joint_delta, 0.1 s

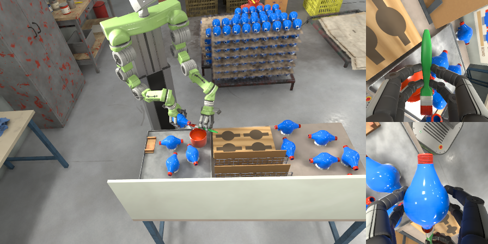R joints -19 -22 56 85 133 147 24, 415 -30 161, 2 22 -98, -52 84 17, 69, tips 19 -43 146, 18 42 146, -18 42 146, -18 -44 146. L joints -2 -26 81 45 52 -88 142, 576 78 165, 40 -43 -81, 31 -76 57, 12, tips 18 12 146, 18 -16 146, -18 -12 146, -18 10 145. Torso joints 722. Base. Camera 1538 -411 1396, -65 23 -73, 45 88 -12

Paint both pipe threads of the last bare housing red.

R500499504498497504496485t500534491i505448479m505448481r505554480 L490514498491494504511488t500468480i500545469m500544466r500458468 B500500500
